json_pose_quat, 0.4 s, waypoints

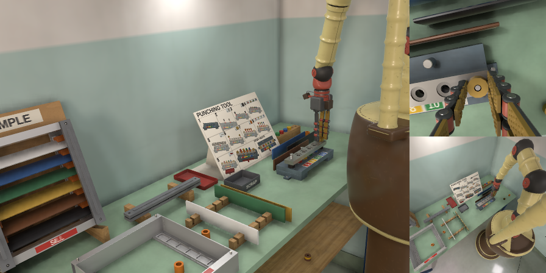R 525 -102 920, 0 1 -100, 21 -98 -1, 30. Base. Camera -640 997 1483, 86 -40 -33, -44 -89 -7
{"arm": {"position": [0.525, -0.102, 0.920], "rotation": [0.003, -0.994, -0.105, 0.002], "gripper": 0.030}, "base": [0.000, 0.000, 0.000]}

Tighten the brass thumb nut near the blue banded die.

{"arm": {"position": [0.525, -0.103, 0.920], "rotation": [0.003, -0.999, -0.033, 0.003], "gripper": 0.045}}
